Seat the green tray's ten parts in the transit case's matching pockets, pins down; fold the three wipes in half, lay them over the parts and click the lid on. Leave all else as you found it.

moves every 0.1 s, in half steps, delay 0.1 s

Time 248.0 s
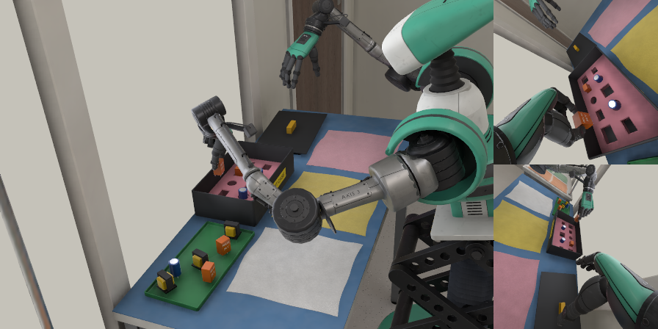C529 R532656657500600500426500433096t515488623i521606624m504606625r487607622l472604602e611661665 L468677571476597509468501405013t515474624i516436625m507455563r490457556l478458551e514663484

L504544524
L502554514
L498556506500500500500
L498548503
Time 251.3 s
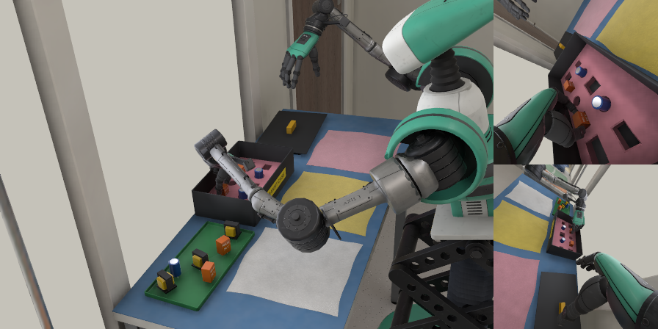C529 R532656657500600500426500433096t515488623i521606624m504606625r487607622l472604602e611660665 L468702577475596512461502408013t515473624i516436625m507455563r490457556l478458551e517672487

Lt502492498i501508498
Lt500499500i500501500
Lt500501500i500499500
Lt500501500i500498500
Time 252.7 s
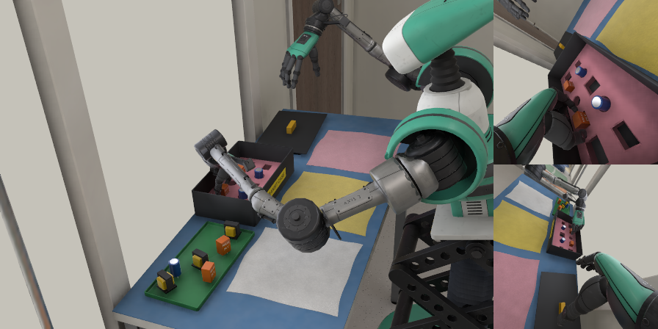C529 R532656657500600500426500433096t515488623i521606624m504606625r487607622l472604602e611660665 L468702577476596512461502408024t515481624i516426626m506456573r490459563l479462558e517672487

Lm500500501r500500502l500499501
L501496498r500500502
L501488498l500500501
L501472498r500501501l500500501
L503452500
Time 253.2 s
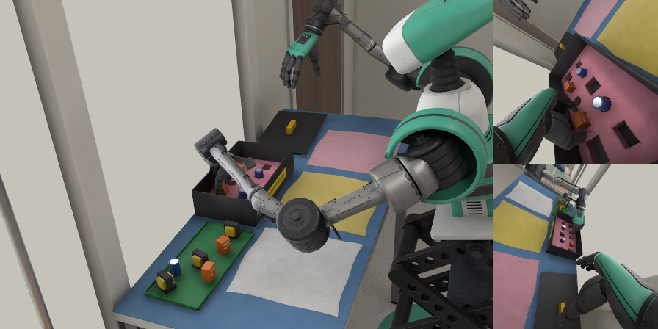C529 R532656657500600500426500433096t515488623i521606624m504606625r487607622l472604602e611660665 L468700577476596512461502408024t515481624i516426626m506457574r490459565l479461559e517672487

L502438497
L501432493500496500500
L498440480498490499500
L493456464498482499500
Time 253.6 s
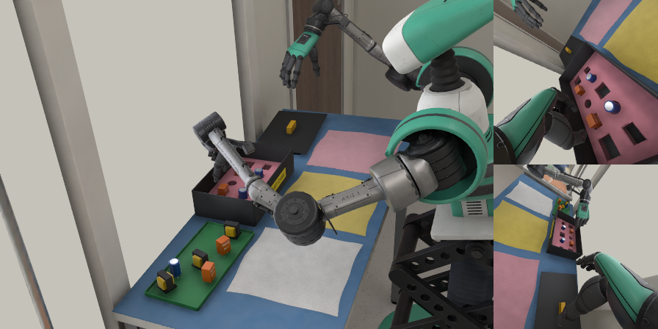C529 R532656657500600500426500433096t515488623i521606624m504606625r487607622l472604602e611660665 L468688576475596512462502407024t515481624i516426626m506457574r490460566l479461560e516668487

L488474447498476499500
L484486436500470500500
L481492430500466500500
L483494428498464499500
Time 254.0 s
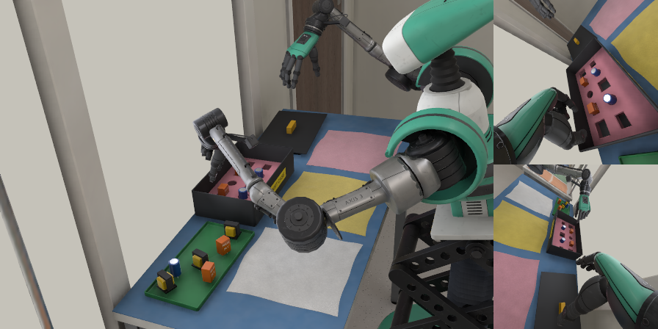C529 R532656657500600500426500433096t515488623i521606624m504606625r487607622l472604602e611660665 L465683565474596506480501402024t515481624i516426626m506457574r490460566l479461560e516666479

L481496427498464499500
L479498426498466499500e518490441
L477500422498466499500
L473500418498466499500
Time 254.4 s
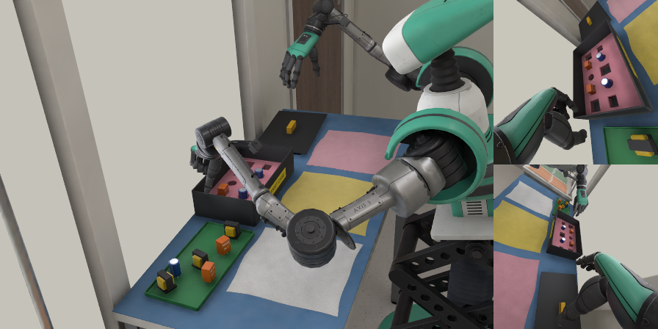C529 R532656657500600500426500433096t515488623i521606624m504606625r487607622l472604602e611661665 L461682549474597499505500400024t515481624i516426626m506457574r490460566l479461560e520666467

L471502414500464500500
L471504414500464500500
L471504414500466500500
L471504414500466500500
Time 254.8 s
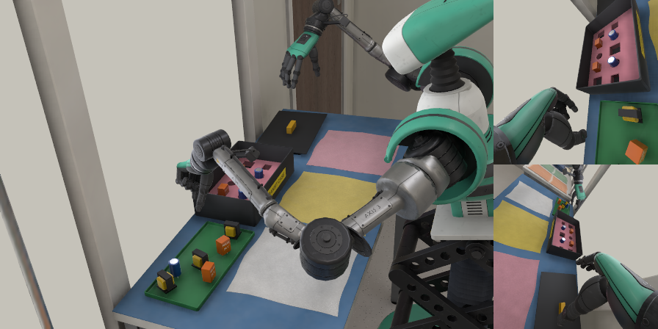C529 R532656657500600500426500433096t515488623i521606624m504606625r487607622l472604602e611661665 L455683531475597492530500405024t515481624i516426626m506457574r490460566l479461560e525664455

L471506414500466500500
L471506417500468500500
L473514423500474500500
L474522432500480500500
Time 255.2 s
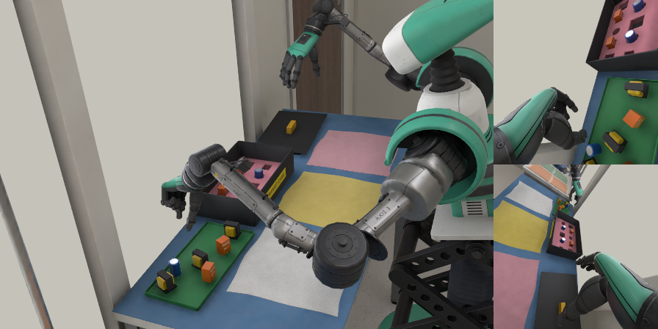C529 R532656657500600500426500433096t515488623i521606624m504606625r487607622l472604602e611661665 L449684513478597487552500414024t515481624i516426626m506457574r490460566l479461560e530661447

L477530442500486500500
L479530448500492500500
L484526459500494500500
L489518471
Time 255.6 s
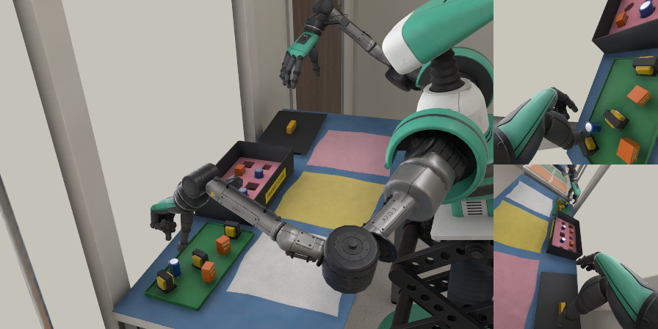C529 R532656657500600500426500433096t515488623i521606624m504606625r487607622l472604602e611661665 L445690501480597485559500419024t515481624i516426626m506457574r490460566l479461560e534660442

L494510485
hold
hold
hold
L503504500
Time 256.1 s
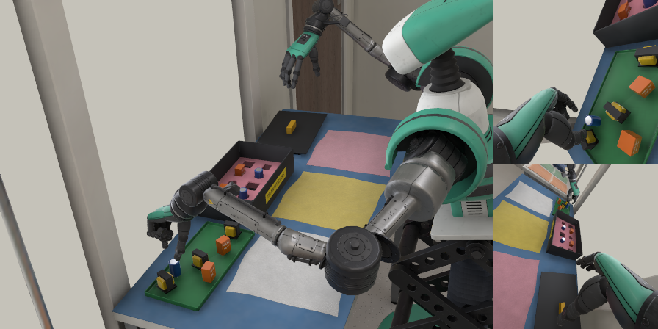C529 R532656657500600500426500433096t515488623i521606624m504606625r487607622l472604602e611661665 L443692499480597485560500420024t515481624i516426626m506457574r490460566l479461560e535660441

L501510498
L500520500
L500530500499500502500
L501536498
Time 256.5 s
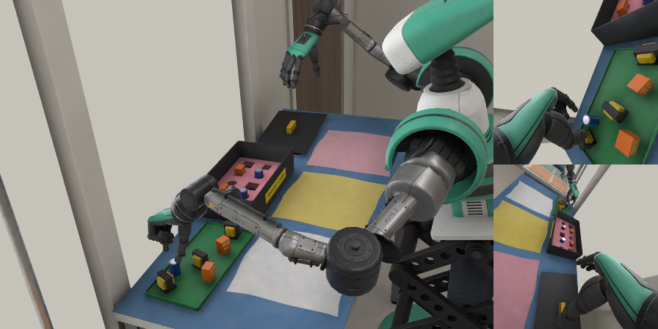C529 R532656657500600500426500433096t515488623i521606624m504606625r487607622l472604602e611661665 L443695499480597485560500420024t515481624i516426626m506457574r490460566l479461560e536660441

L501534498
L501524498500498500500
L500514500
L500506500
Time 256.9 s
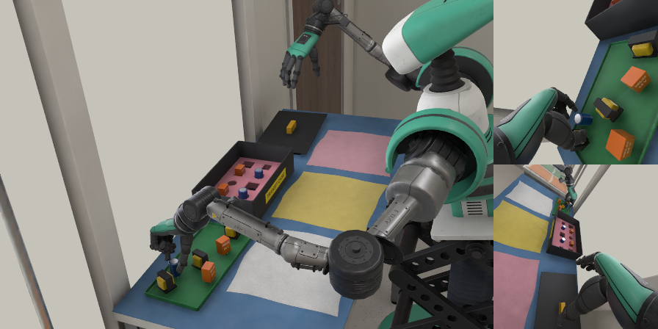C529 R532656657500600500426500433096t515488623i521606624m504606625r487607622l472604602e611661665 L444701498479597484561500421024t515481624i516426626m506457574r490460566l479461560e537662441

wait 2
Lt500498500i500503500
Lt500495500i500505500
hold
Lt500496500i500505500
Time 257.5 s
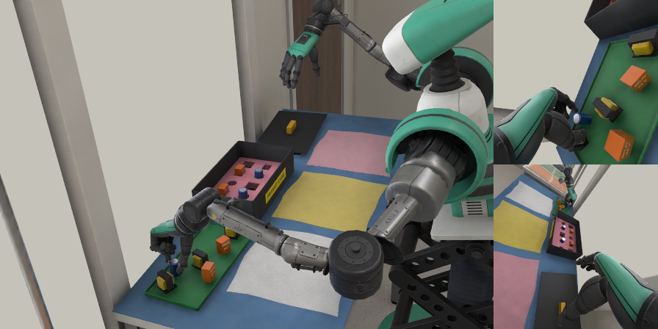C529 R532656657500600500426500433096t515488623i521606624m504606625r487607622l472604602e611661665 L443702498479597484561500421021t515479624i516428626m506457574r490460566l479461560e537662441

Lt500497500i500505500
Lt500497500i500505500
Lt500496500i500506500
Li500506500
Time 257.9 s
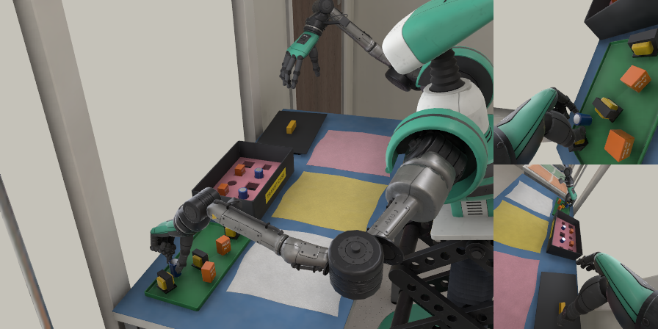C529 R532656657500600500426500433096t515488623i521606624m504606625r487607622l472604602e611661665 L443702498479597484561500421014t515474624i516434626m506457574r490460566l479461560e537662441

Lt499499500i499502499
Lt500496499i500506498m500500499
Lt501490497i502510496m500500497r500500497l501499498
Lt501485496i502514496
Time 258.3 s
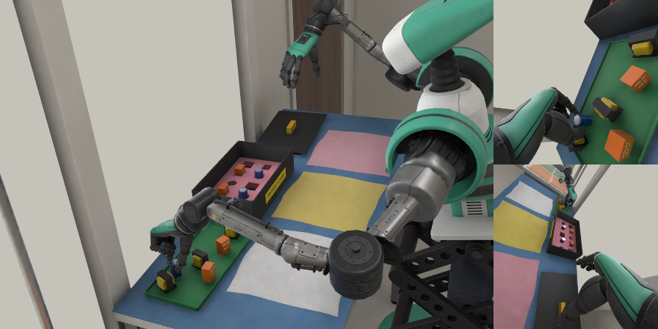C529 R532656657500600500426500433096t515488623i521606624m504606625r487607622l472604602e611661665 L443702498479597484561500421012t515473624i515437625m506456574r490460566l479461560e537662441

Lm500500497r500500497l501500497
Lm500500497r500500497l500500497
Lm500500497r500500497
Lm500500497r500500497l500500498
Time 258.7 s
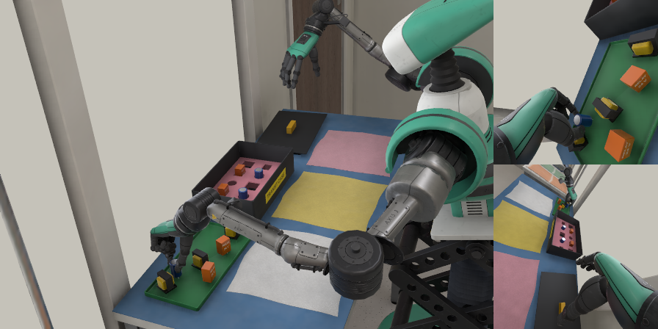C529 R532656657500600500426500433096t515488623i521606624m504606625r487607622l472604602e611661665 L443702498479597484561500421010t515472624i515438625m506456570r490460562l479461556e537662441

Lm500500497r500500497l500499498
hold
L500492500m500500497r500499498l500499498e498490499
L500482500
L500464500m500500497r499499498l500499498
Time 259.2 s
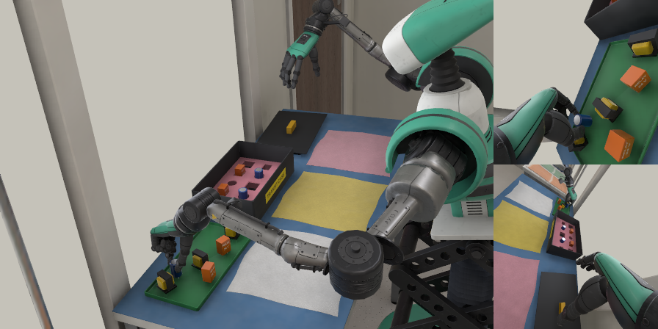C529 R532656657500600500426500433096t515488623i521606624m504606625r487607622l472604602e611660665 L443701498479597484561500420010t515472624i515438625m507456566r491460558l479459553e536661441

L503450502
L506440512500504500500
L510440526500506500500m500499499r500498499
L521452552500512500500
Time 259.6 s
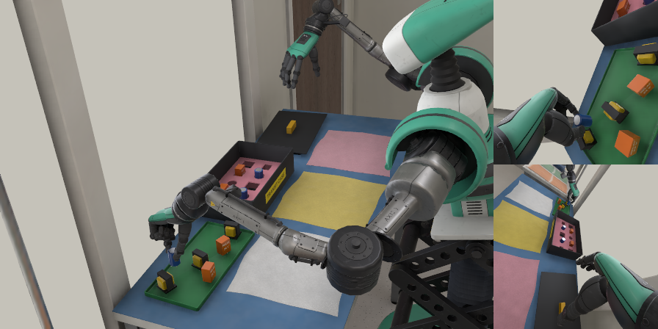C529 R532656657500600500426500433096t515488623i521606624m504606625r487607622l472604602e611660665 L444692499479596484560500420010t515472624i515438625m507456563r490459557l478458551e535659441

L527462572500516500500
L532470589498520499500
L535472595498522499500
L537474600500522500500
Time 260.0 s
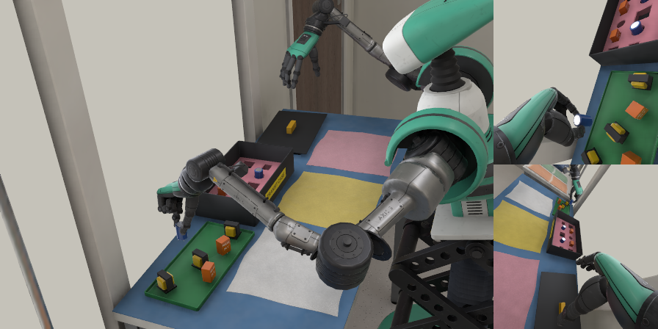C529 R532656657500600500426500433096t515488623i521606624m504606625r487607622l472604602e611660665 L449684513477596486551500414011t515472624i515438625m507455563r490457556l478458551e531660446

L536474597502522501500
L536476597501522498500
L536480597501522498500
L534486600500522500500e469502557
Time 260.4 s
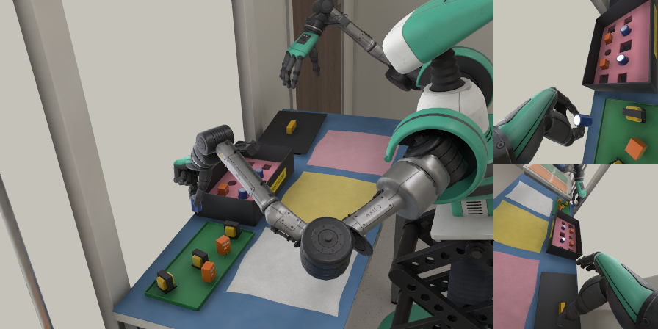C529 R532656657500600500426500433096t515488623i521606624m504606625r487607622l472604602e611660665 L456679533476597490537500407011t515472624i515438625m507455563r490457556l478458551e524663456

L534494600500522500500
L534496600500522500500
L535498601502522501500
L534498600502520501500
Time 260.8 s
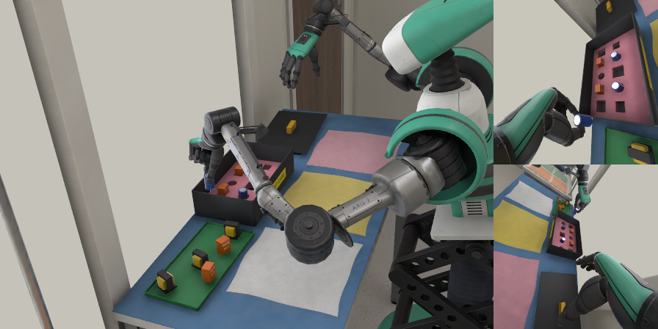C529 R532656657500600500426500433096t515488623i521606624m504606625r487607622l472604602e611661665 L463677554475597494522500402011t515472624i515438625m507455563r490457556l478458551e518664469

L534500600500520500500
L533500597500520500500
L533504594502520501500
L527516579502516501500
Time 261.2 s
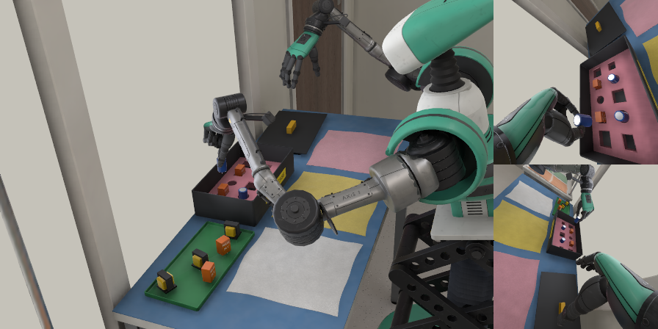C529 R532656657500600500426500433096t515488623i521606624m504606625r487607622l472604602e611660665 L470677575475597498507499400011t515472624i515438625m507455563r490457556l478458551e514664484

L520530562500512500500
L510544539
L502552520502502501500
L499556507e509520492
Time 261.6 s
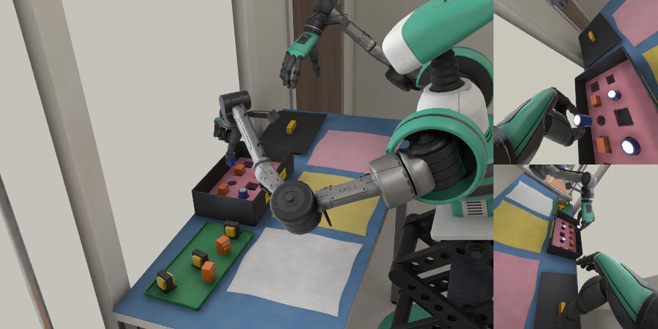C529 R532656657500600500426500433096t515488623i521606624m504606625r487607622l472604602e611661665 L474683589474597500498499400011t515472624i515438625m507455563r490457556l478458551e514666494

L499550502
L498534499
L500522500
L500510500
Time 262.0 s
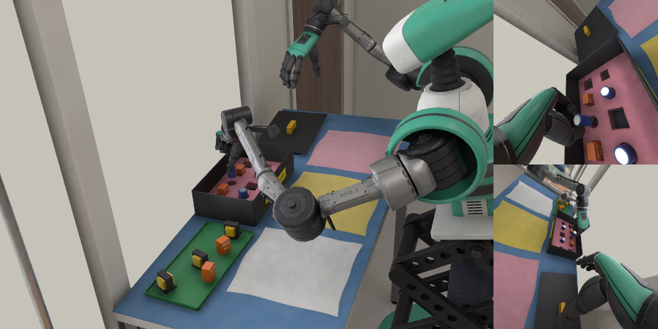C529 R532656657500600500426500433096t515488623i521606624m504606625r487607622l472604602e611660665 L474693590474597500498500400011t515472624i515438625m507455563r490457556l478458551e516670493

hold
hold
hold
L500500500500504500500
L497502500500512500500
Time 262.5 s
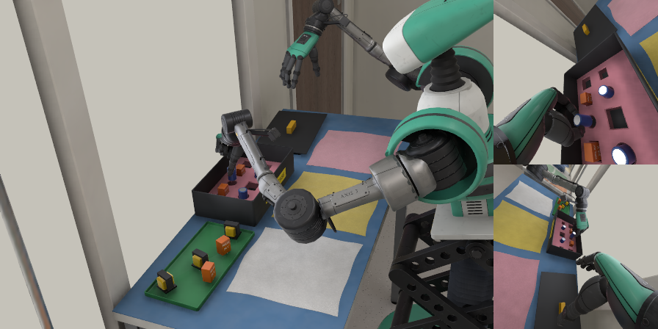C529 R532656657500600500426500433096t515488623i521606624m504606625r487607622l472604602e611660665 L474694590474597501498500400011t515472624i515438625m507455563r490457556l478458551e516670493

L497506500501518498500
L497506500501520498500
L497508500501518498500
L499508502
